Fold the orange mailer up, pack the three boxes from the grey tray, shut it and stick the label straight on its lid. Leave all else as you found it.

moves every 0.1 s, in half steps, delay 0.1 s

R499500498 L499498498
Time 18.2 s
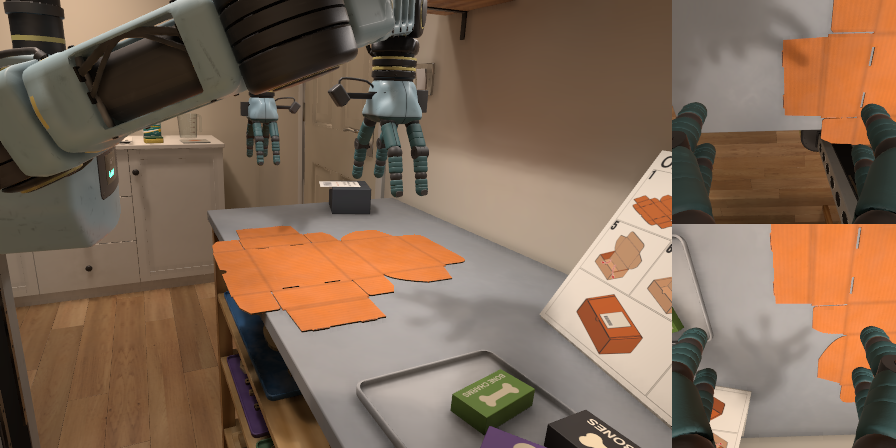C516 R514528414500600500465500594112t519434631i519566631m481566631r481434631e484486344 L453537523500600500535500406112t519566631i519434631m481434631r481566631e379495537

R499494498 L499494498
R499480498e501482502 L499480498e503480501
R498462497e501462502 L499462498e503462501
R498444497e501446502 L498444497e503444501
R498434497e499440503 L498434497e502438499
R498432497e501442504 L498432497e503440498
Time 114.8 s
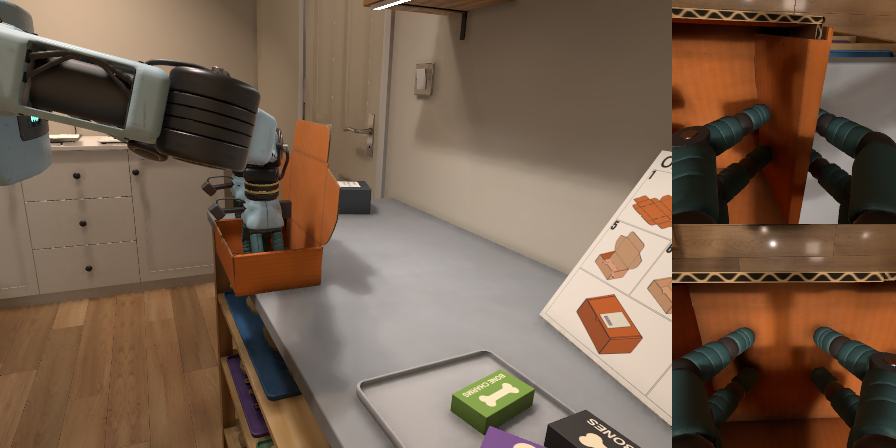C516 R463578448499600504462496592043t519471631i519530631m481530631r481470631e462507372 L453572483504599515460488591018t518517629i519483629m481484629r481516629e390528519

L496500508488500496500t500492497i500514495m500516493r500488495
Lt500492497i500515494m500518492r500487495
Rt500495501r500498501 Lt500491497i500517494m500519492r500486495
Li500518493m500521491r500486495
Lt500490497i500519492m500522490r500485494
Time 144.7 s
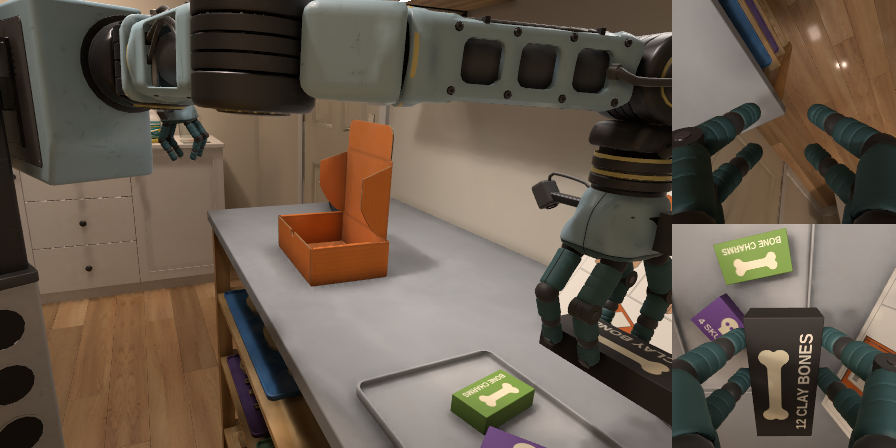C516 R556550344500600500591500541049t518467631i519533631m481533631r481467631e479492341 L402540542509599510401508513034t518525631i519475631m481474631r481525631e321500538

R481454603506468491500
R476444631506460488500
R473436648508456487500
R472434656508454487500
R470432657509452489500
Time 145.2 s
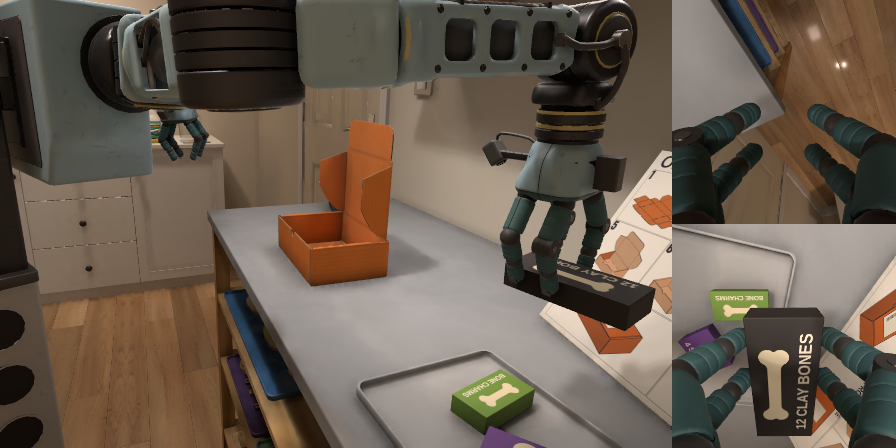C516 R552539370508600505577491564049t518467631i519533631m481533631r481467631e477491339 L402540542509599510401508513034t518525631i519475631m481474631r481525631e321500538

R470432657509452489500
R470432657509452489500
R470432657509452489500
R470432657510452486500
R465434656509450489500
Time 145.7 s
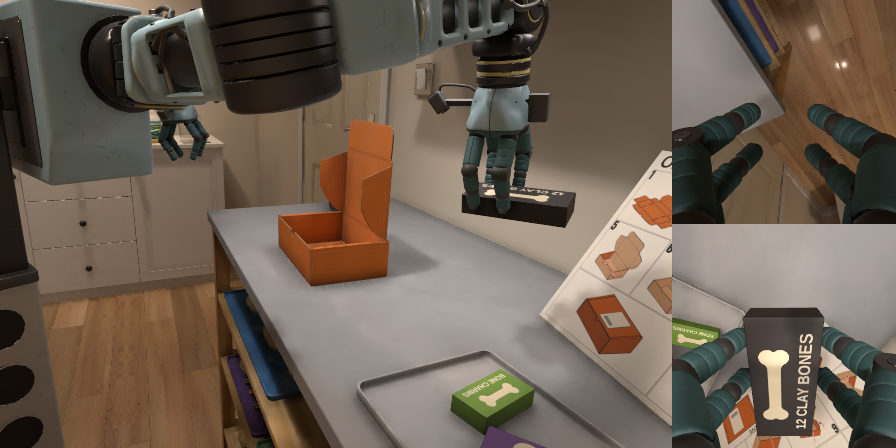C516 R547526402513598514551482584049t518467631i519533631m481533631r481467631e485491345 L402540542509599510401508513034t518525631i519475631m481474631r481525631e321500538

R442440645508448490500
R414448628505446494500
R379462599501444497500
R353476573497444502500
R338484554495446506500
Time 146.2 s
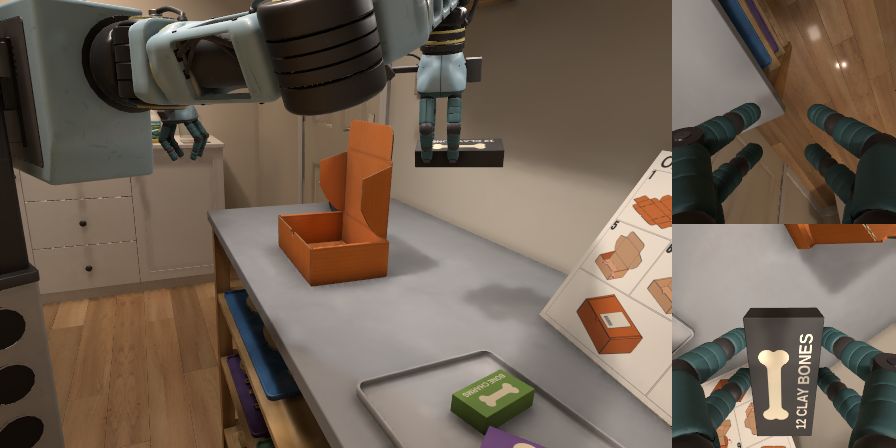C516 R529517427511597520515479596049t518467631i519533631m481533631r481467631e491490352 L402540542509599510401508513034t518525631i519475631m481474631r481525631e321499538

R335490546491448508500
R338500551489448508500
R348512565489450508500e543494558
R370536586485458506500e560490590
R392558604483466504500e570490625
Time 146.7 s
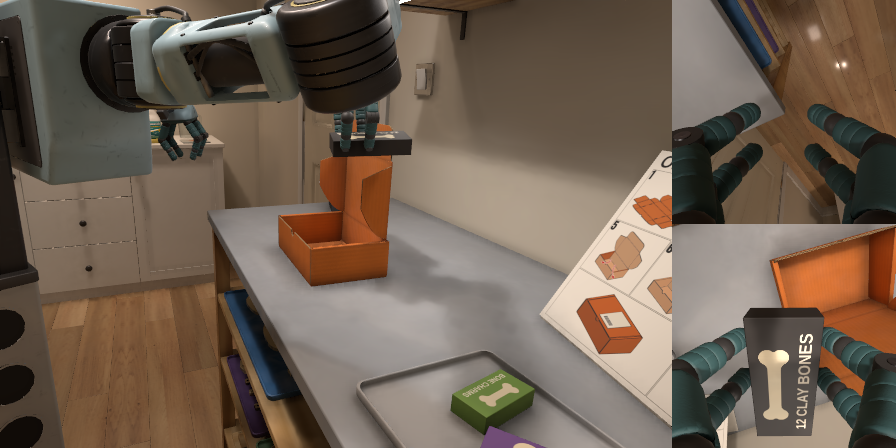C516 R500517437502599515484485598049t518467631i519533631m481533631r481467631e495490356 L401540542509599510401508513034t518525631i519475631m481474631r481525631e321499538

R414576621481472501500e571494651
R429584625483476500500
R442578616484482499500
R454566595489486498500
R469544561493492497500
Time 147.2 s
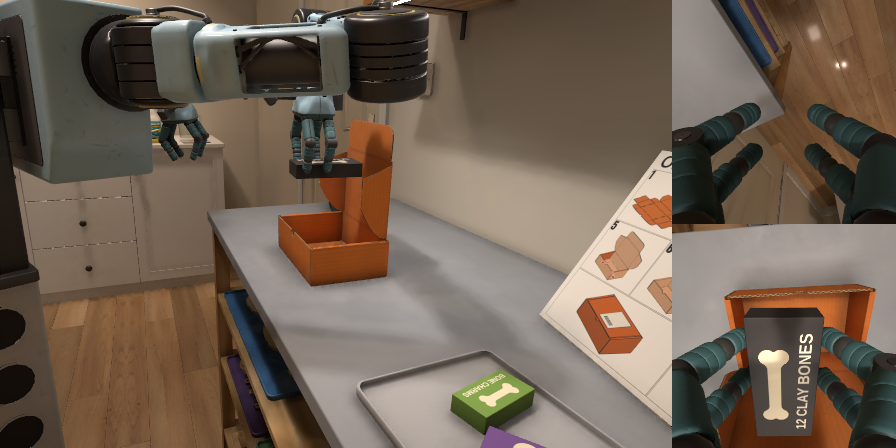C516 R483533463499600501466499594049t518467631i519533631m481533631r481467631e509490391 L402540542509599510401508513034t518525631i519475631m481474631r481525631e321499538

R482522530
hold
hold
hold
hold
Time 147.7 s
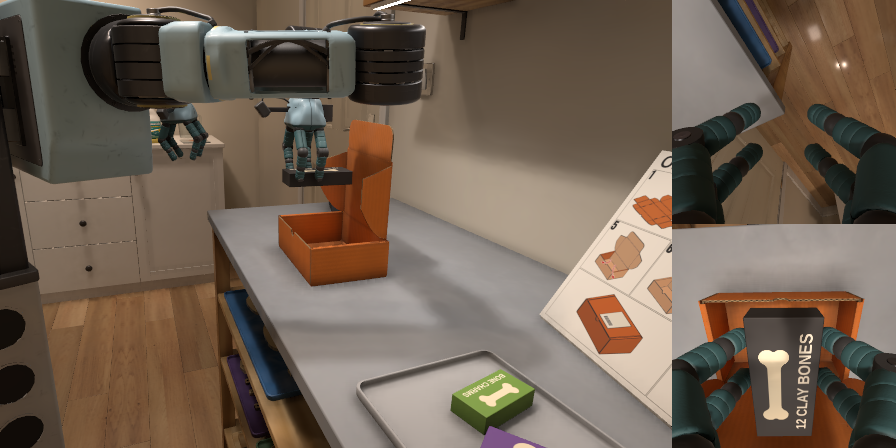C516 R481536467500600500465500594049t518467631i519533631m481533631r481467631e509491396 L401540542509599510401508513034t518525631i519475631m481474631r481525631e321499538

hold
hold
R501498497
R501498494
hold
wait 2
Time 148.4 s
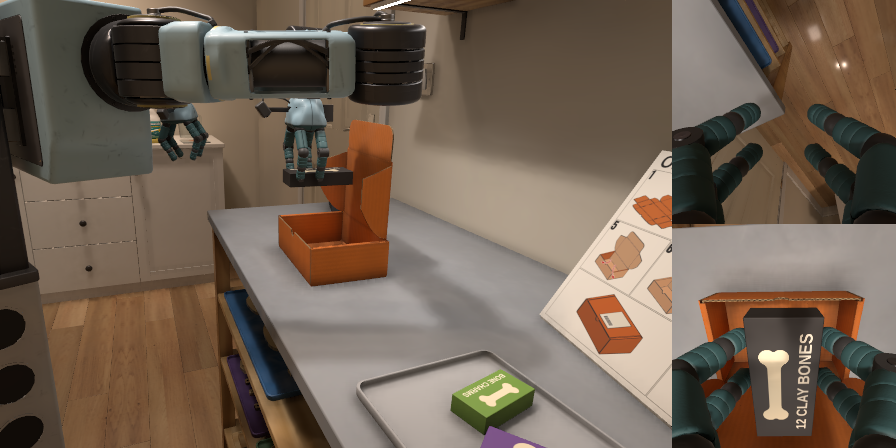C516 R481536466500600500465500594049t518467631i519533631m481533631r481467631e509491396 L401540542509599510401508513034t518525631i519475631m481474631r481525631e321499538

hold
R508526502t500523493i500464487m500464487r500535488
R517556507500498500500t500530489i500455479m500455479r500544480
R528592509t500530489i500454478m500454478r500545479
R532616512
R527634508r500544480e498540501
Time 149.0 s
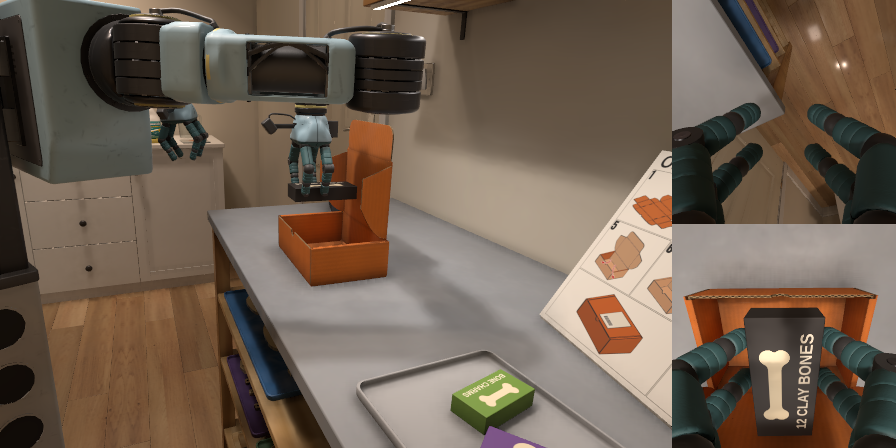C516 R484546468500600499464500593048t518469630i519533631m481532631r481468631e509493396 L401540542509599510401508513034t518525631i519475631m481474631r481525631e321499538

R518638505e496546505
R507622500e496540505
R502600499e496536505
R499572498e496526505
R498550497t500523493i500463486m500463486r500535487e496520505
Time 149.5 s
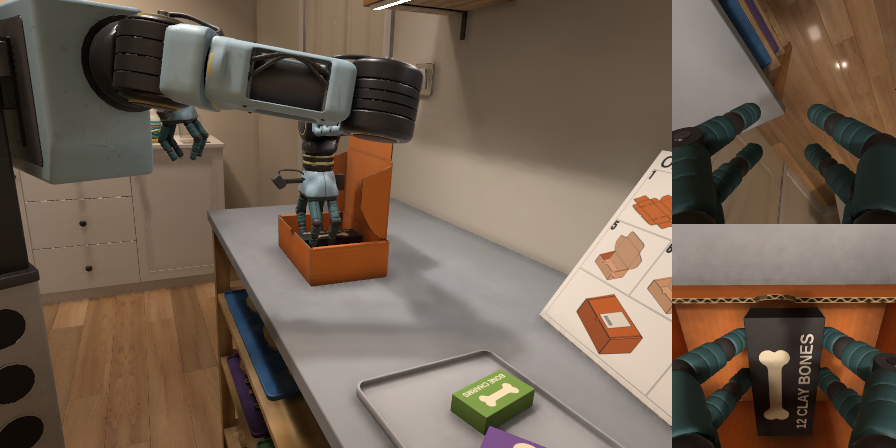C516 R488570469500600499464501593048t518469630i519533631m481532631r481468631e508502397 L401540542509599510401508513034t518525631i519475631m481474631r481525631e321499538

R498528497t500508499i500487498m500487498r500513498e498510501
Rt500499500i500501500m500501500r500499500
Rt500497500i500503500m500503500r500497500
R499500498t500495500i500505500m500505500r500495500
Rt500493500i500507500m500507500r500492500
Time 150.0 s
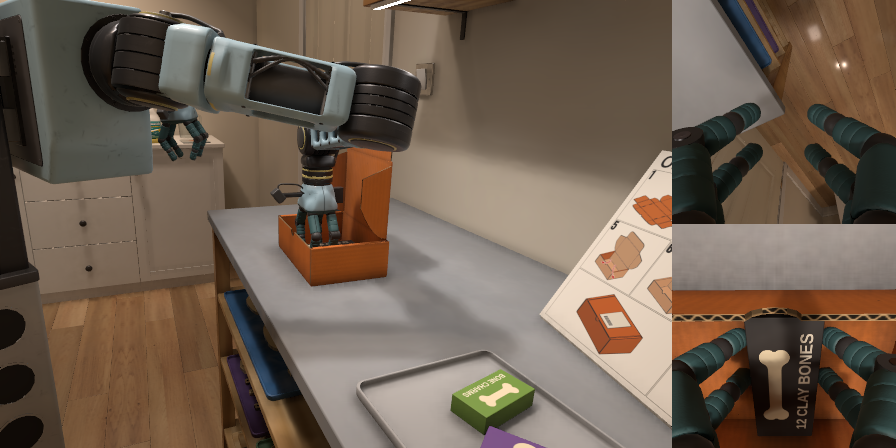C516 R487575469500600500464500593055t518465630i519536631m481536631r481465631e508504397 L401540542509599510401508513034t518525631i519475631m481474631r481525631e321499538

Rt500493501
Rt500496501i500503500m500503500r500496500
Rr500499500
Rt500501500
R499496498
R499480498
R499460498
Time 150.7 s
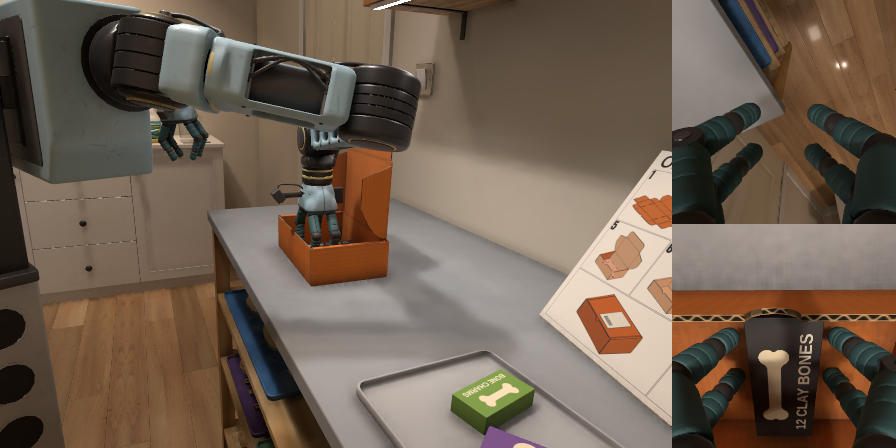C516 R487575469500600500464500593065t518460631i519541631m481541631r481459631e508504397 L401540542509599510401508513034t518525631i519475631m481474631r481525631e321499538

R499434498
R502416499
R499406498
R498398497t500501500i500499500m500499500r500501500
R484382491
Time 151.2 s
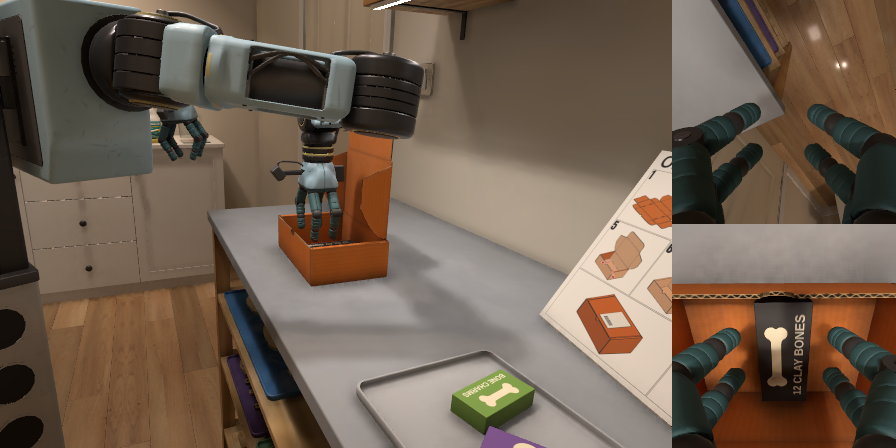C516 R488563469500600500464500593065t518460631i519541631m481541631r481459631e509500396 L401540542509599510401508513034t518525631i519475631m481474631r481525631e321499538

R474366479501500502500e503450491
R477360453504500502500r500501500e497446461
R493364427508498502500
R518380400511498502500
R537394382514498503500
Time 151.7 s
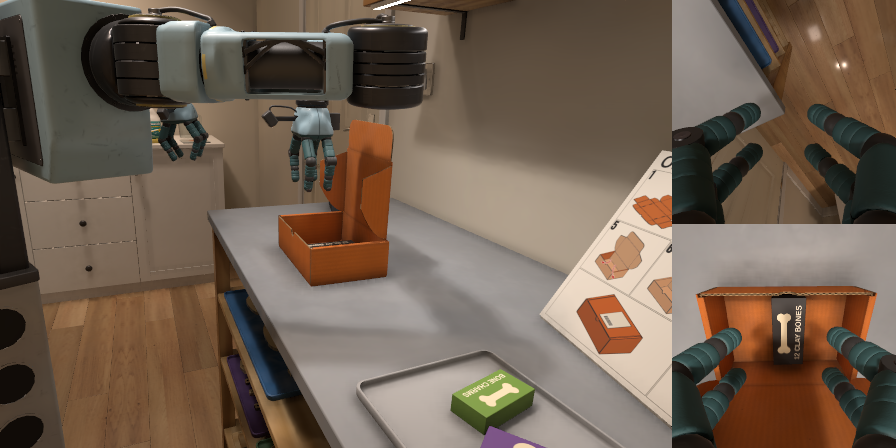C516 R485534462500600504464496593063t518461631i519540631m481540631r481460631e508490384 L401540542509599510401508513034t518525631i519475631m481474631r481525631e321499538

R556408374516496501500
R571420375514496500500
R594440391513496494500
R619460408510494490500
R640480427507494485500
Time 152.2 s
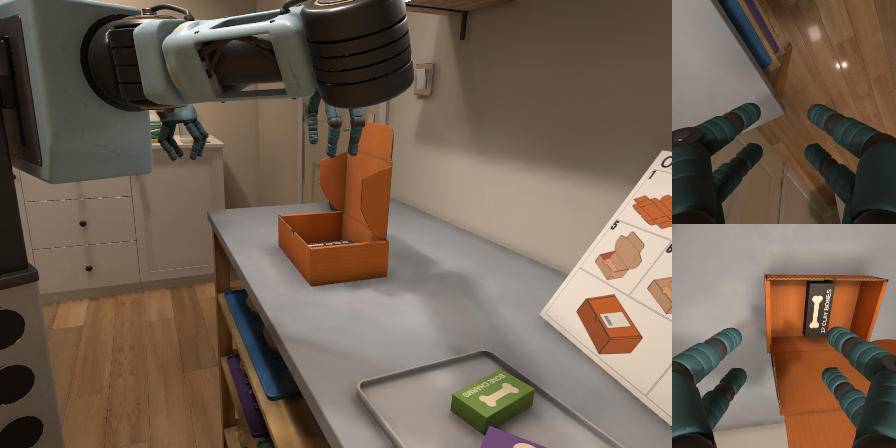C516 R499517438500599516461486591063t518461631i519540631m481540631r481460631e495489357 L401540542509599510401508513034t518525631i519475631m481474631r481525631e321499538

R651496441504494485500
R657504449503494483500
R656510448502494482500
R639520430500494483500
R612532405497492485500
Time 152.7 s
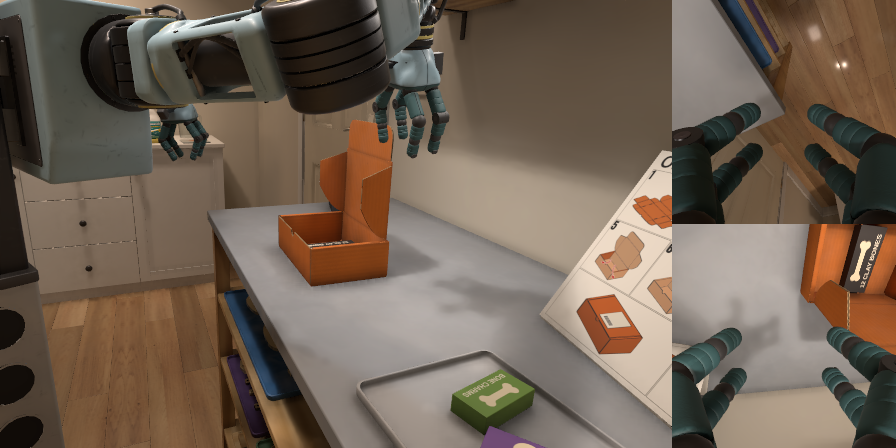C516 R529517427508598520455486588063t518461631i519540631m481540631r481460631e492490352 L402540542509599510401508513034t518525631i519475631m481474631r481525631e321499538

R568548380493492493500e455510453
R525558361487492499500e440512442
R497564351485492503500e428512438
R481564350485492506500e423508442
R474568350484490509500e422506447
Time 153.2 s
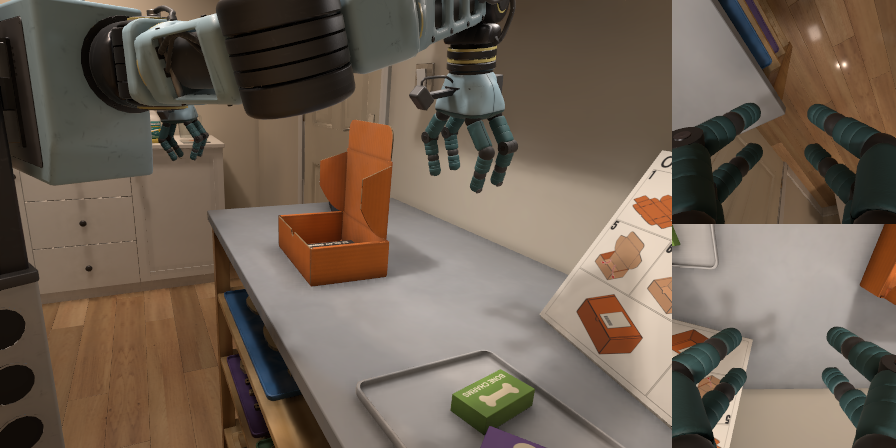C516 R540527402509598515449492586063t518461631i519540631m481540631r481460631e480492341 L402540542509599510401508513034t518525631i519475631m481474631r481525631e321499538

R472568351484490509500e425504455
R472568351482492510500e428500463
R476570353482492510500e435498470
R484586368484492509500e455496480
R497600387487494506500e475500488
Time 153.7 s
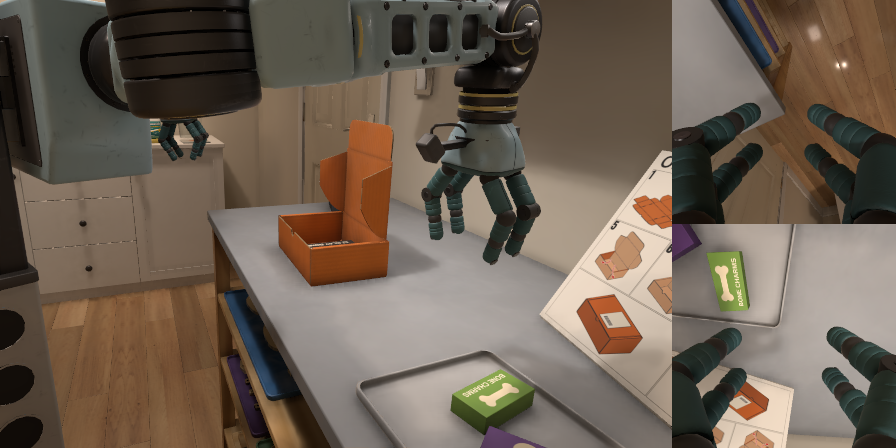C516 R535542372502600505444497583063t518461631i519540631m481540631r481460631e465492334 L402540542509599510401508513034t518525631i519475631m481474631r481525631e321499538

R508606421e499502498
R519596453e515504504
R517566479e518504505
R509534492e509506506
hold
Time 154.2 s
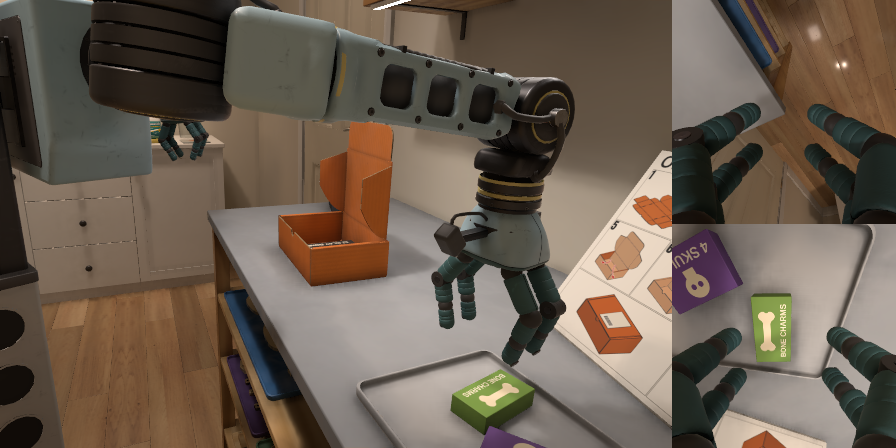C516 R537559359499600501442499582063t518461631i519540631m481540631r481460631e466493334 L402540542509599510401508513034t518525631i519475631m481474631r481525631e321499538

R497502499499500498500
hold
hold
R506520498
R513544494
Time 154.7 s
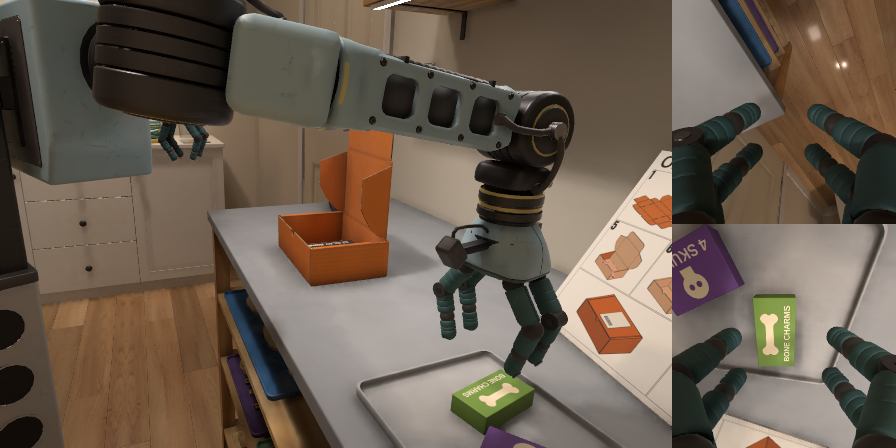C516 R538561358500600500442500582063t518461631i519540631m481540631r481460631e466493334 L402540542509599510401508513034t518525631i519475631m481474631r481525631e321499538

R514564493
R511572495
R505566497
R499554498
R497532499
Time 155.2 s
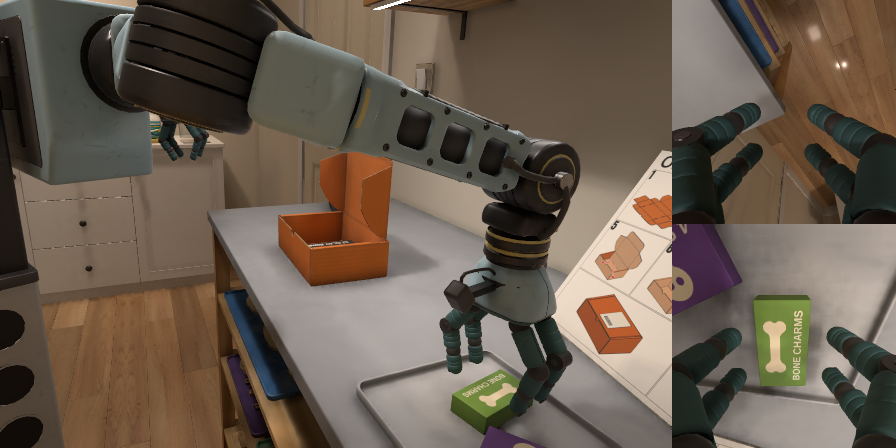C516 R540573358500600500442500582063t518461631i519540631m481540631r481460631e471494336 L402540542509599510401508513034t518525631i519475631m481474631r481525631e321499538

R497516499
hold
Rt500505500i500495500m500495500r500505500
hold
R497498499500502500500t500505500i500495500m500495500r500505500
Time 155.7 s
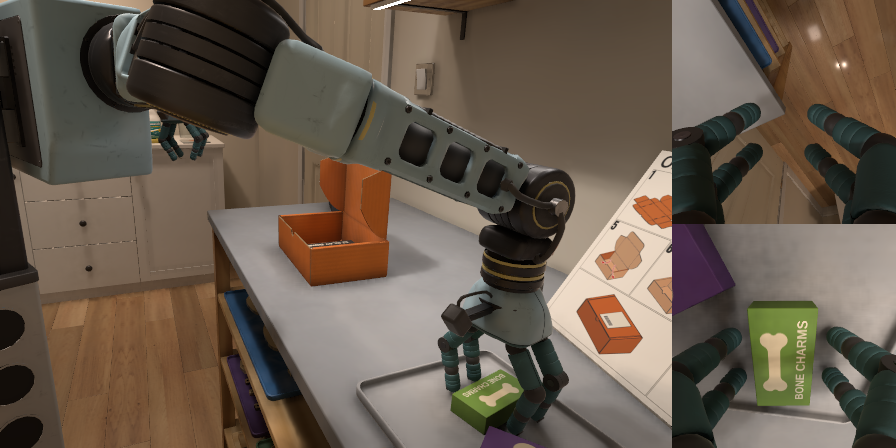C516 R540577357500600500442500582059t518463631i519538631m481538631r481462631e472494336 L402540542509599510401508513034t518525631i519475631m481474631r481525631e321499538

Rt500505500i500495500m500495500r500505500
Rt500505500i500495500m500495500r500505500
Rt500505500i500495500m500495500r500505500
Rt500505500i500495500m500495500r500505500
Rt500505500i500495500m500495500r500505500
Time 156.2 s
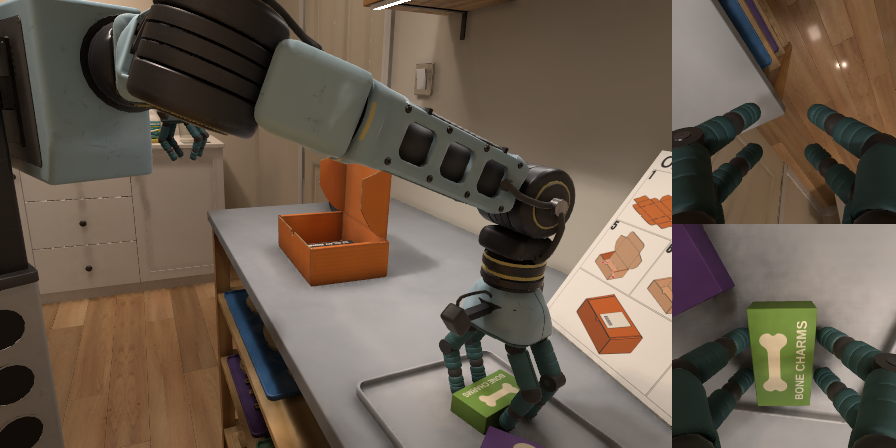C516 R540577357500600500443500582046t518470631i519532631m481531631r481469631e472494336 L402540542509599510401508513034t518525631i519475631m481474631r481525631e321499538

Rt500505500i500495500m500495500r500505500
Rt500499500i500499500m500499500r500505500
Rt500505499i500493499m500493499r500507499
Rt500510497i500485496m500485496r500514496
R499494498t500515496i500478494m500478494r500520494
R497478499r500520494
R497456502
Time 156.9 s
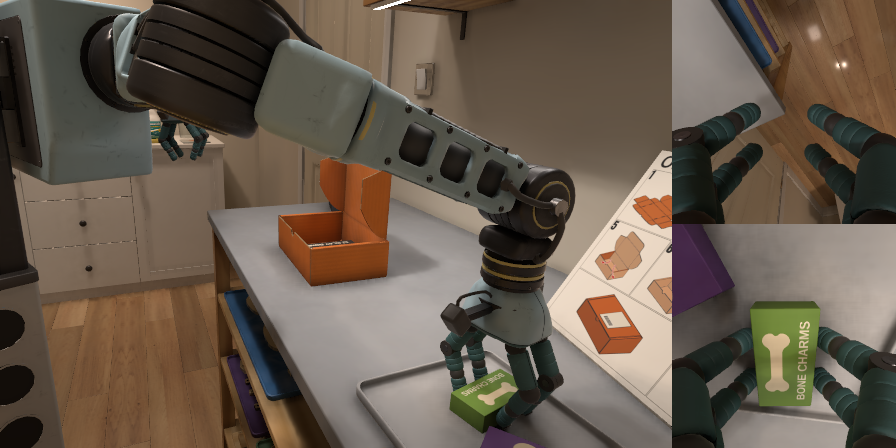C516 R540577357500600500443500582039t518473631i519529631m481529631r481473631e472494336 L402540542509599510401508513034t518525631i519475631m481474631r481525631e321499538

R494420512e482498491
R489392522e478496489
R484380530e478494489
R484390530e484492491
R489424522
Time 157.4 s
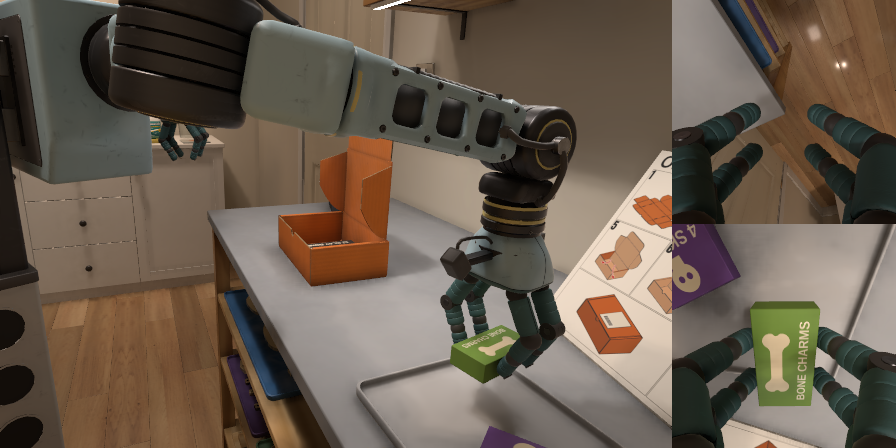C516 R539559361500600500443500582039t518473631i519528631m481528631r481473631e467493334 L402540542509599510401508513034t518525631i519475631m481474631r481525631e321499538

R492458513
hold
hold
hold
hold
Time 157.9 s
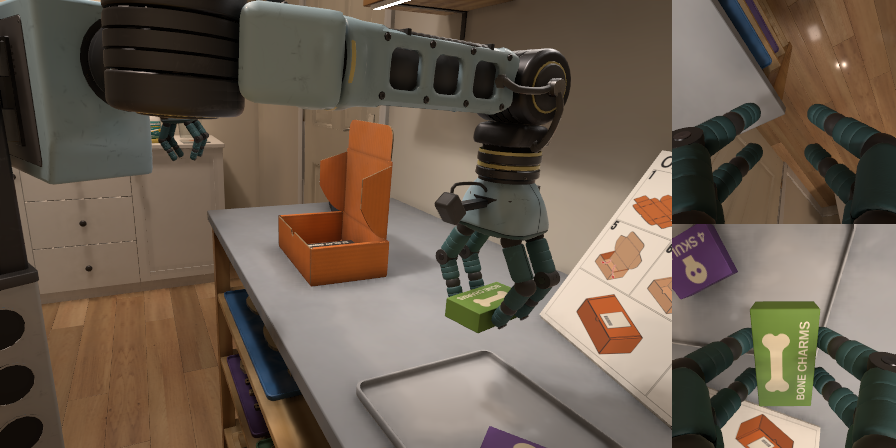C516 R538552363500600500443500582039t518473631i519528631m481528631r481473631e467493334 L402540542509599510401508513034t518525631i519475631m481474631r481525631e321499538

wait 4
R499482530503502498500
R503462564507504495500
R506438603511506492500
R510424630513508491500
R511414646516508491500
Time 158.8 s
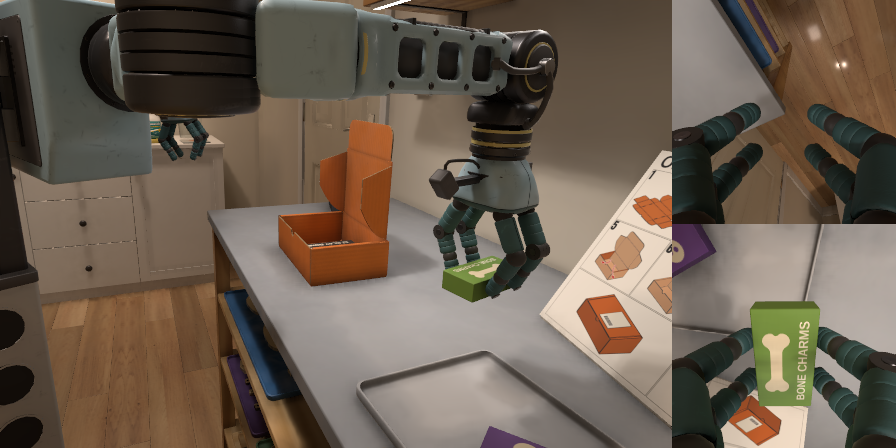C516 R539546374503600504445498584039t518473631i519528631m481528631r481473631e469493335 L402540542509599510401508513034t518525631i519475631m481474631r481525631e321499538

R510412651518508490500
R511410653518508490500
R508410652518510490500
R497410653519510492500
R479414649515510494500
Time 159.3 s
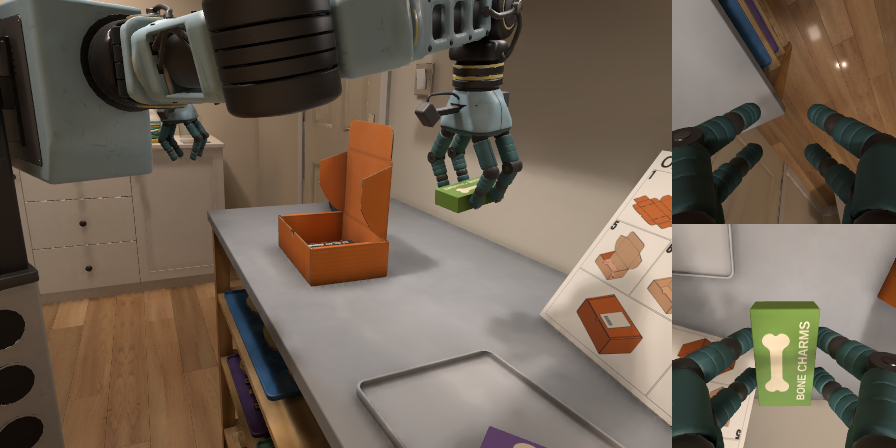C516 R542528405510599514450493586039t518473631i519528631m481528631r481473631e482492343 L402540542509599510401508513034t518525631i519475631m481474631r481525631e321499538

R435432628512510499500
R390450601506508505500
R353470576502508513500
R335482556497506517500
R328492551495506521500
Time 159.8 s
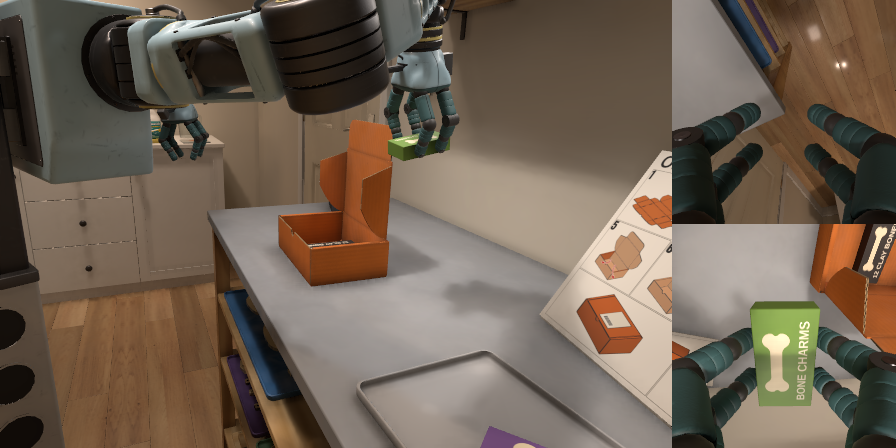C516 R524516429510598519457487589039t518473631i519528631m481528631r481473631e492490352 L402540542509599510401508513034t518525631i519475631m481474631r481525631e321499538

R333500558494506519500
R356520580490506517500e551488577
R383540608485506513500e569482617
R414560633481504508500
R440572644481504504500
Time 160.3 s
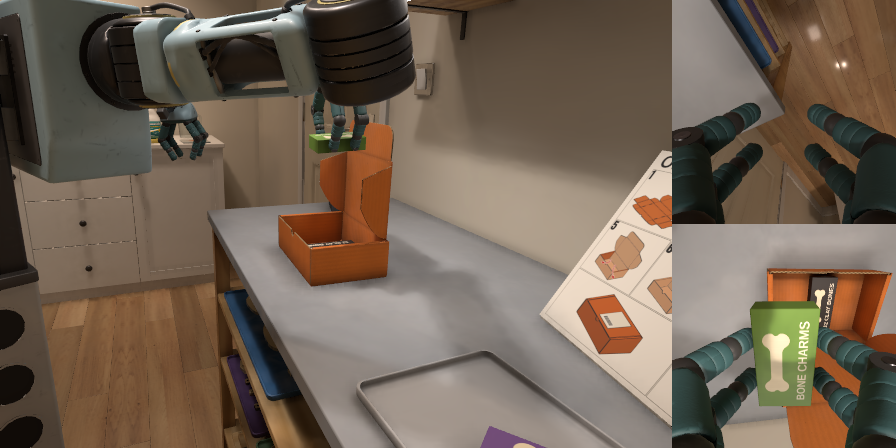C516 R493520448500600510463491592039t518473631i519528631m481528631r481473631e503488370 L401540542509599510401508513034t518525631i519475631m481474631r481525631e321499538

R457570635483502500500
R467560610487502499500
R479540571492500498500
R488522535497500499500
R497508509
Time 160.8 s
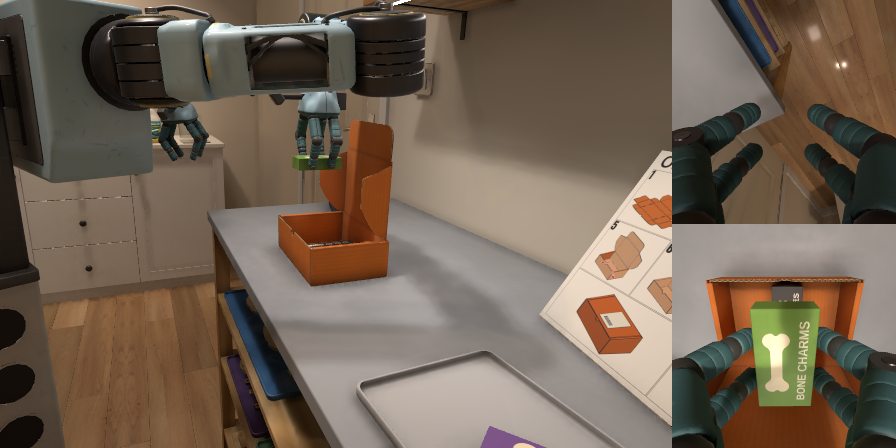C516 R487531469500600499464501593039t518473631i519528631m481528631r481473631e509488396 L401540542509599510401508513034t518525631i519475631m481474631r481525631e321499538

hold
R501500497
hold
hold
hold
R501500497
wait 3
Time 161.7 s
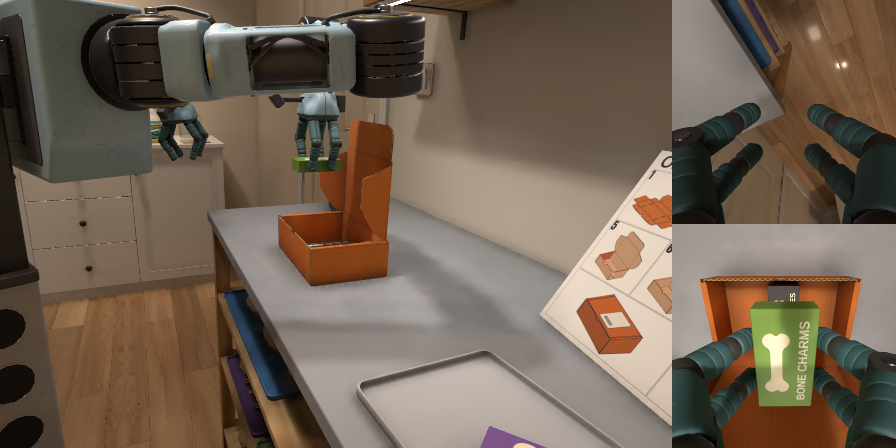C516 R487532469500600500464500593039t518473631i519528631m481528631r481473631e509488396 L401540542509599510401508513034t518525631i519475631m481474631r481525631e321499538

R509524499t500520494i500468488m500468488r500530488
R518554502t500529488i500457477m500457477r500542478
R529592507i500456477m500456477r500543477
R534616510i500456476m500456476
R529634507e499544498
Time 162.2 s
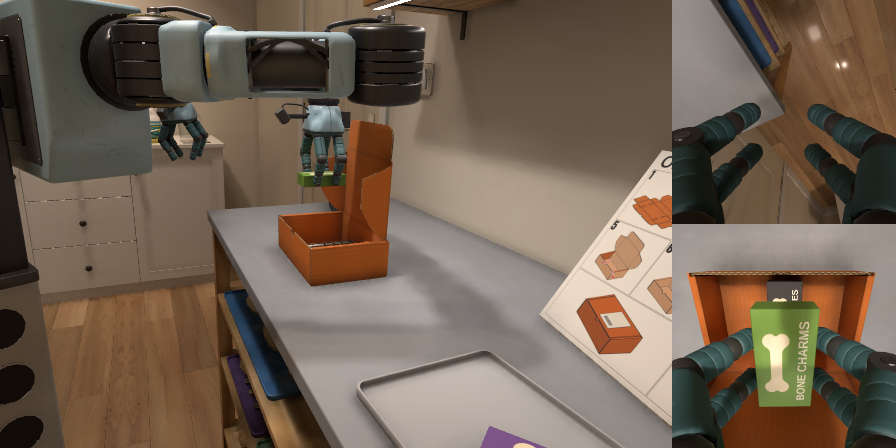C516 R490541470500600500464500593037t518474630i519527631m481527631r481474631e509491396 L401540542509599510401508513034t518525631i519475631m481474631r481525631e321499538

R519638504e498544504
R509622499e498536504
R501600497
R499572498
R498550497t500522492i500465485m500465485r500534485
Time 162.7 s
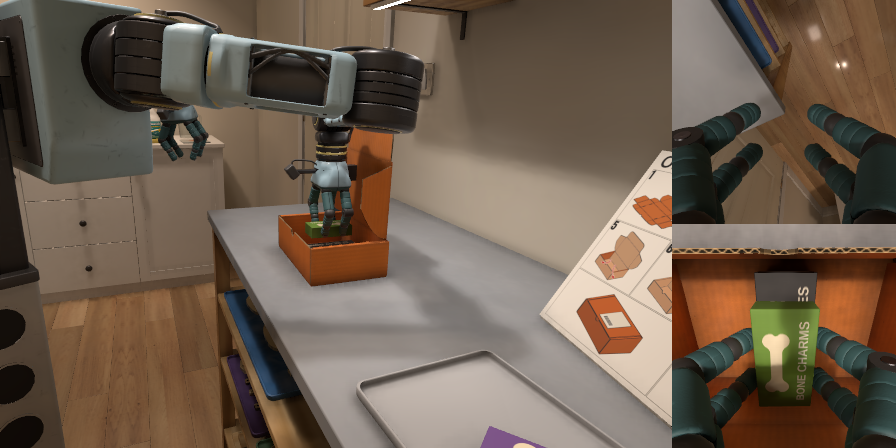C516 R494566471500600499464501593037t518474630i519527631m481527631r481474631e509499397 L401540542509599510401508513034t518525631i519475631m481474631r481525631e321499538

R499528498t500508498i500487497m500487497r500512497
Rt500499500i500501500m500501500r500499500
Rt500497500i500503500m500503500r500497500
Rt500495500i500505500m500505500r500495500
Rt500493500i500507500m500507500r500492500
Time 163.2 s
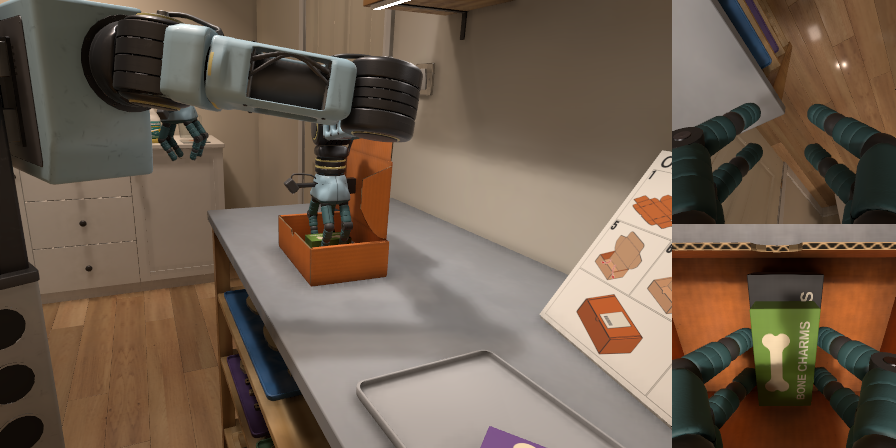C516 R494571471500600500464500593044t518471630i519531631m481531631r481470631e508502397 L401540542509599510401508513034t518525631i519475631m481474631r481525631e321499538

Rt500493501
Rt500496501i500503500m500503500r500496500
R501496497
R501480497
R499460498
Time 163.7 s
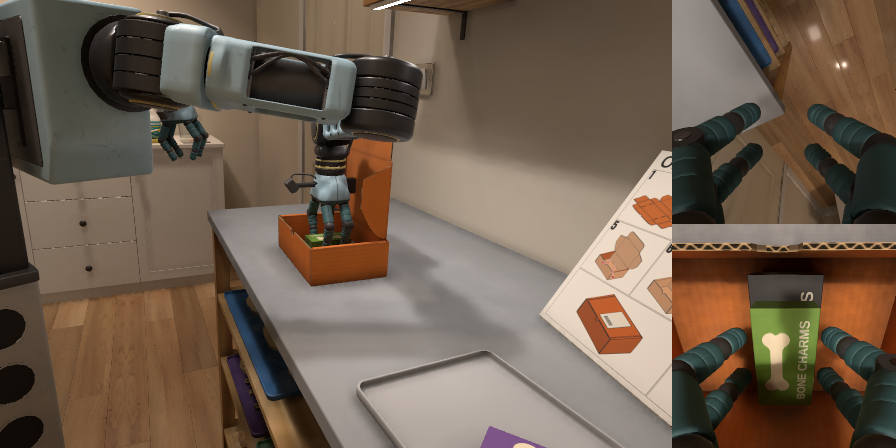C516 R494570471500600500464500593055t518464631i519536631m481536631r481465631e509501397 L401540542509599510401508513034t518525631i519475631m481474631r481525631e321499538

R499436498
R499418498
R499406498
R495398496t500494500i500506500m500506500r500494500
R483380490t500482500i500518500m500518500r500482500e503456498
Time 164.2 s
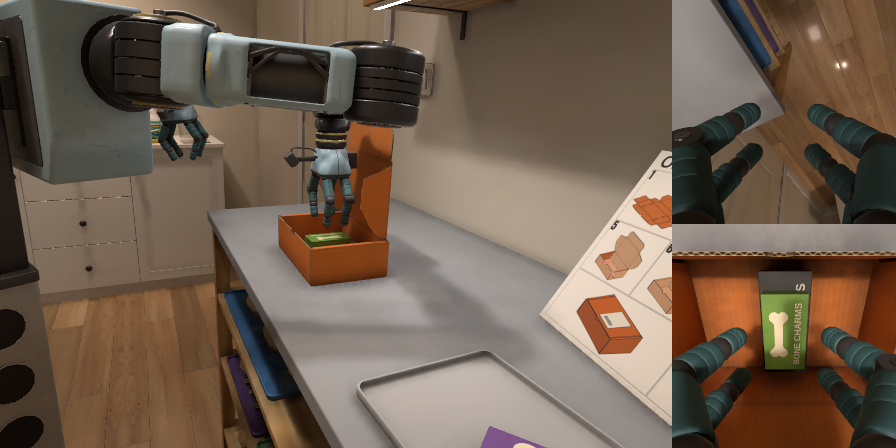C516 R494556471500600500464500593055t518464631i519536631m481536631r481465631e509498396 L401540542509599510401508513034t518525631i519475631m481474631r481525631e321499538

R471364476500502500500t500482500i500518500m500518500r500482500e499448488
R472360446504508502500r500486500
R484368414509516503500
R504386380513524505500
R522406360516530506500
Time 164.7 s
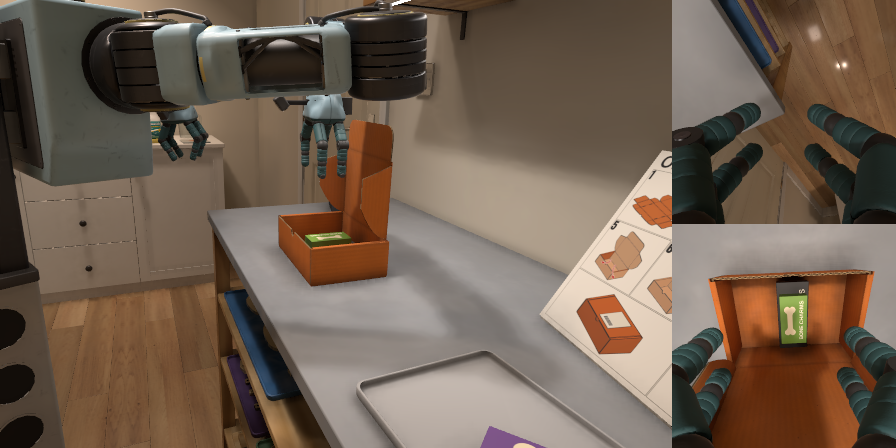C516 R490528459500600506471494595091t518446631i519554631m481553631r481446631e507488383 L401540542509599510401508513034t518525631i519475631m481474631r481525631e321500538

R546424356516540506500
R568438363517548503500
R599458387514562503500
R629478413513574501500
R650494435511582502500
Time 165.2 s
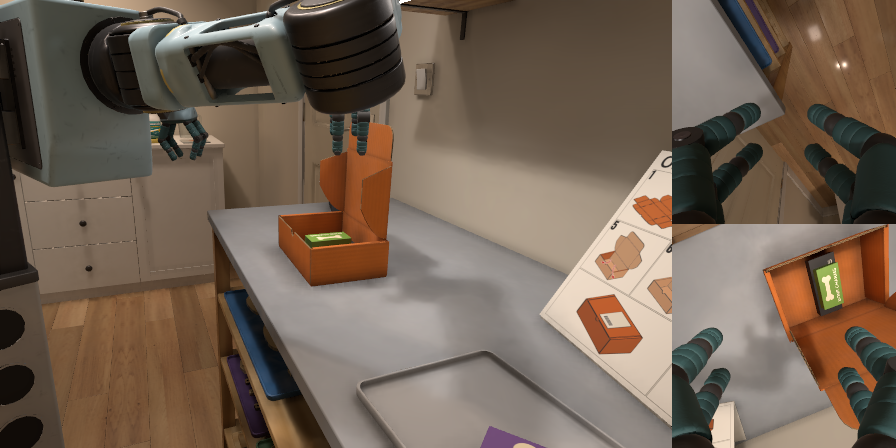C516 R503516436501598517501483598092t518446631i519554631m481554631r481446631e496490358 L401540542509599510401508513034t518525631i519475631m481474631r481525631e321500538

R661504444510586500500
R661510444510588500500
R650514435507590500500
R617524409506590501500
R578534380501590504500
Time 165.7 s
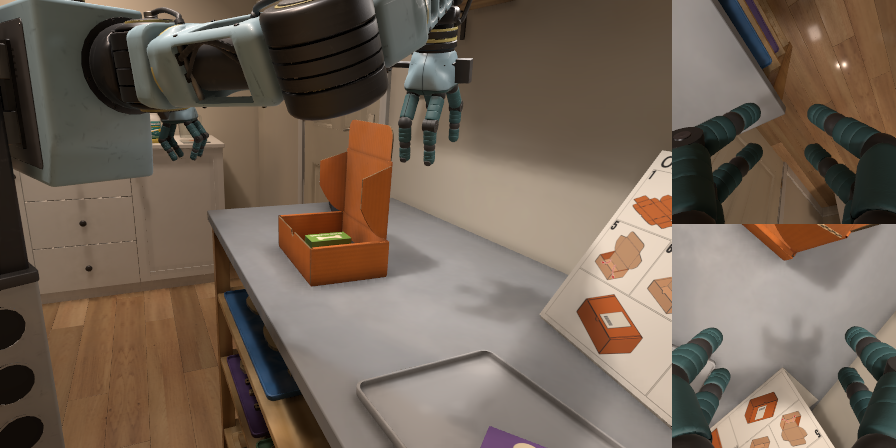C516 R537518423511597521561477576092t518446631i519554631m481554631r481446631e491491351 L402540542509599510401508513034t518525631i519475631m481474631r481525631e321500538

R534544357497586507500
R503550342495582511500e419512432 Le500500500
R485552338495576511500e408512435
R477552338495574513500e407514443
R476552339495574513500e414510453
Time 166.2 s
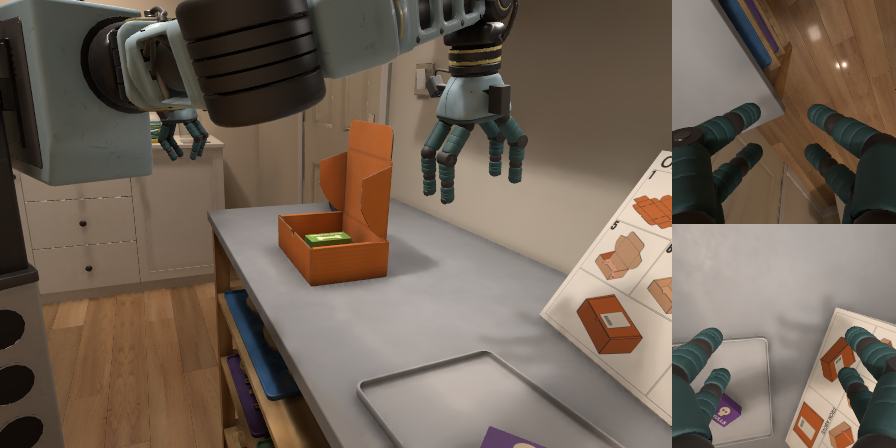C516 R540527395514598513592483535092t518446631i519554631m481554631r481446631e479493341 L401540542509599510401508513034t518525631i519475631m481474631r481525631e321500538

R476552339496574515500
R476552339494574516500
R475552337494572516500
R475552337493572515500e444502483
R477556341495570513500
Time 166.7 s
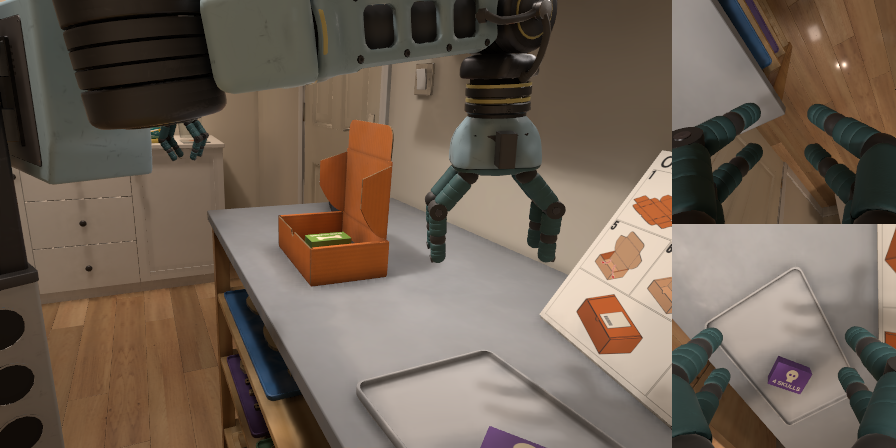C516 R536538362507600505599494485092t518446631i519554631m481554631r481446631e462494332 L402540542509599510401508513034t518525631i519475631m481474631r481525631e321499538

R486572354494564512500
R496590371495554511500
R508600407496536508500
R516596443
R515566473
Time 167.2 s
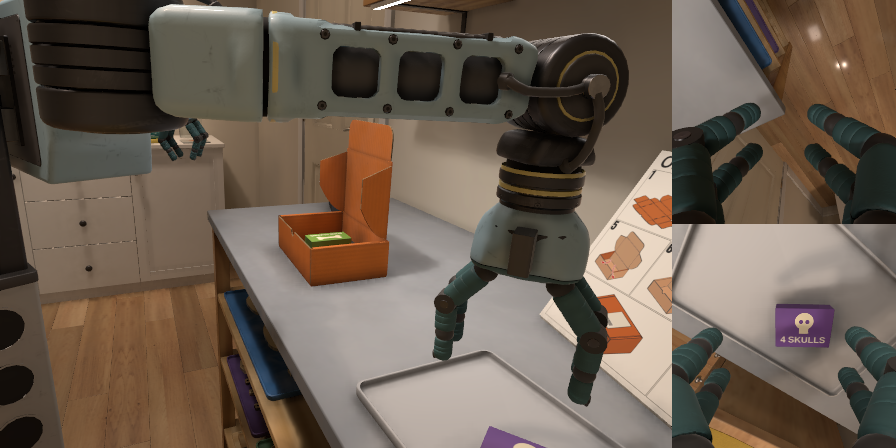C516 R534554336500600501586501448092t518446631i519554631m481554631r481446631e458495331 L402540542509599510401508513034t518525631i519475631m481474631r481525631e321499538

R509534489
hold
hold
R498500501
hold
